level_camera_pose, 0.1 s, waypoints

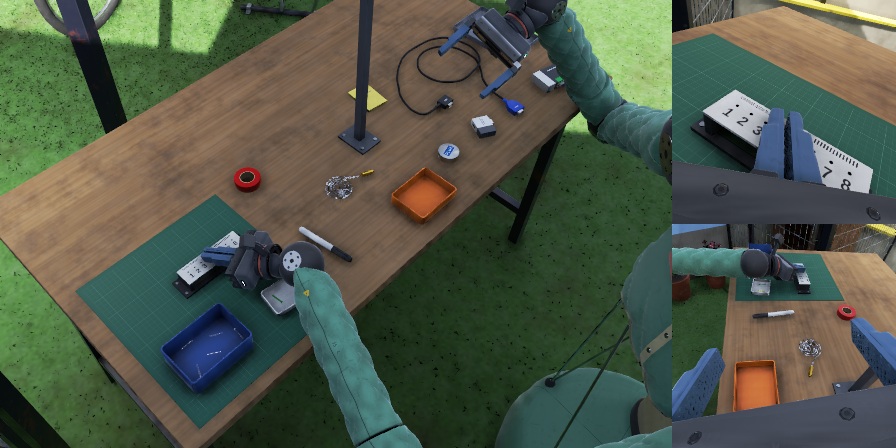R 263 851 1029, -75 39 -53, -65 -31 69, 110. L -242 1096 753, -91 29 30, 32 0 95, 3. Camera 1906, 1 80 61, 100 -1 0
R566713507425539447435469569110 L440774438409529530532500595003

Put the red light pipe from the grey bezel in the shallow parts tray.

L440774438409529530532500595004
